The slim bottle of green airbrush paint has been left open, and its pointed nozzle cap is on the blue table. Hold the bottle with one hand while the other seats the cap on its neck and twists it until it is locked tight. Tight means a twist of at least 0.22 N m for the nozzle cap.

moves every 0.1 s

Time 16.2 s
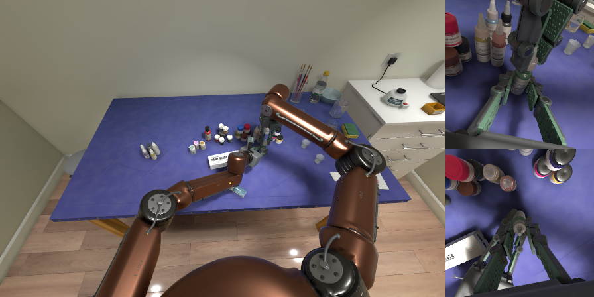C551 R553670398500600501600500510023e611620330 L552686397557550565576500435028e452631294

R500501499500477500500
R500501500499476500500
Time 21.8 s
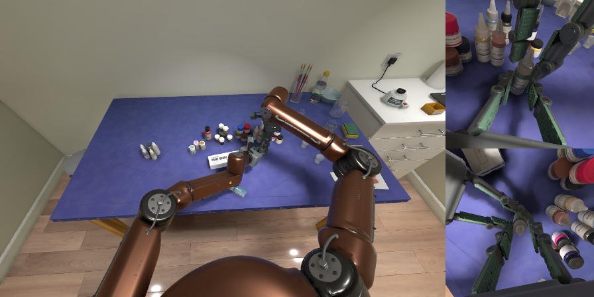C551 R553673398500600500478500598033e610624330 L552686397557550565576500435028e452631294

R500499500500472500500
R500499500500488500500
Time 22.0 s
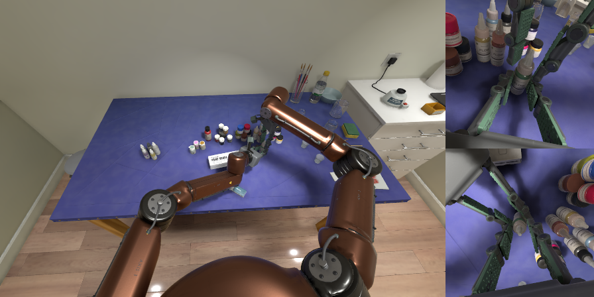C551 R553673398500600500457500590033e610624330 L552686397557550565576500435028e452631294

hold
hold
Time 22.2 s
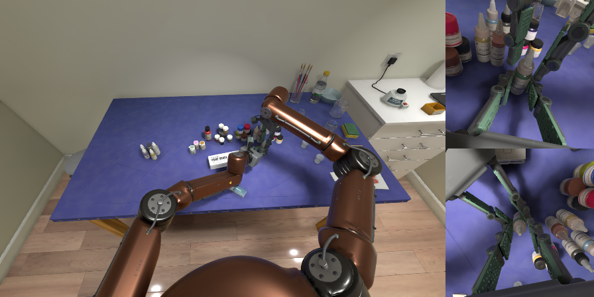C551 R553673398500600500454500589033e610624330 L552687397557550565576500435028e452631294

R500500499500500500485
hold
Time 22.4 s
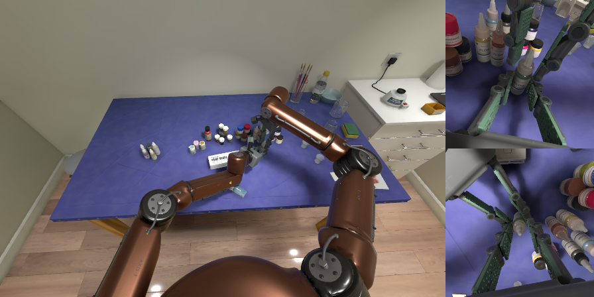C551 R553673398500600500454500589032e610624330 L552686397557550565576500435028e452631294

hold
R499499500
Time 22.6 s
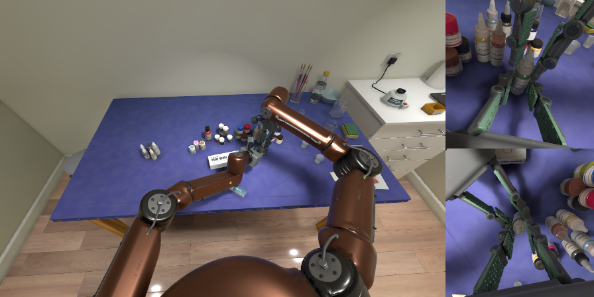C551 R553673398500600500454500589024e610624330 L552686397557550565576500435028e452631294

hold
hold
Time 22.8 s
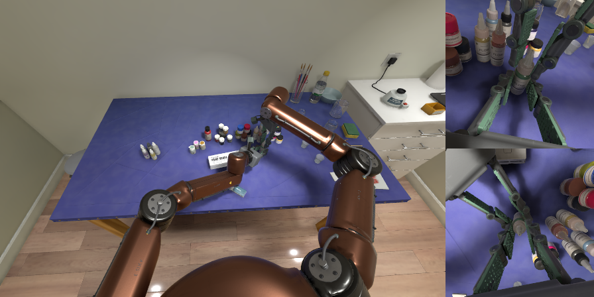C551 R553673398500600500454500589024e610624330 L552686397557550565576500435028e452631294

R500499499500503500493
R500499499500518500504e500497500
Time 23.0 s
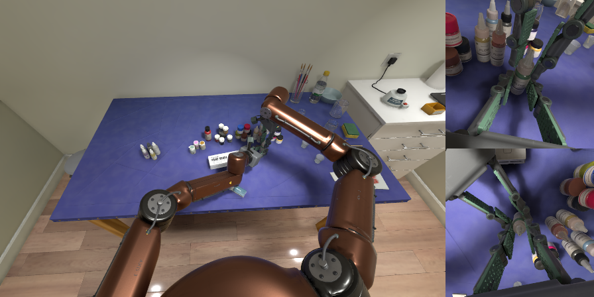C551 R553673398500600500455500589023e610624330 L552686397557550565576500435028e452631294

R500499499500534500500
R500499499500536500500
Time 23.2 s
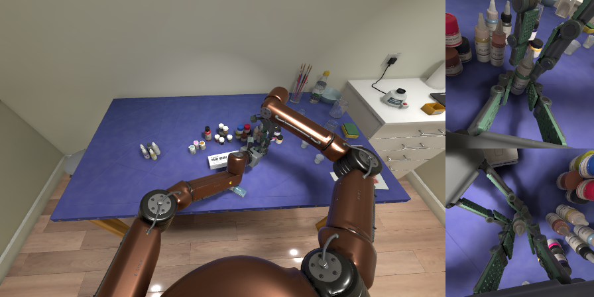C551 R553673398500600500471500596023e610624330 L552687397557550565576500434028e452631294

R500499499500528500500 L500500500
R500499500500517500500 L500500500500500500500
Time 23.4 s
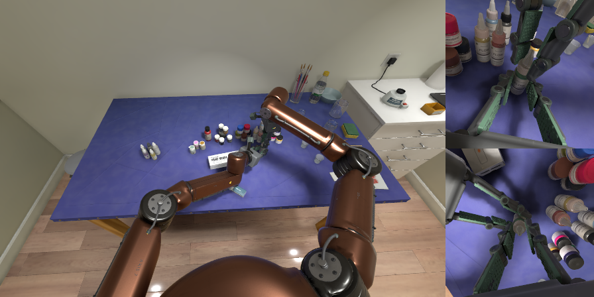C551 R553674398500600500490500600023e610624330 L552687397557550565575500434028e452631294

R500499500500511500500
R500499500500506500500
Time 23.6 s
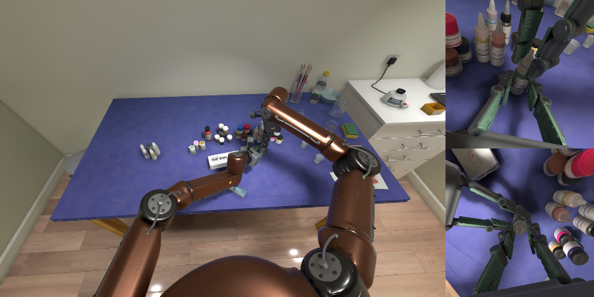C551 R553674398500600500498500600023e610624331 L552687397557550565575500434028e452631294

R500499500500504500500
hold
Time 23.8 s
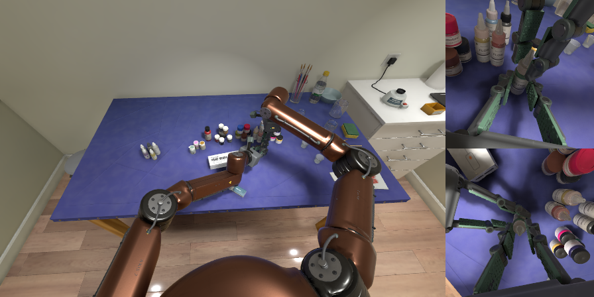C551 R553674398500600500500500600023e610624331 L552687397557550565575500434028e452631294

R500499499500502500500
R500499499500502500500
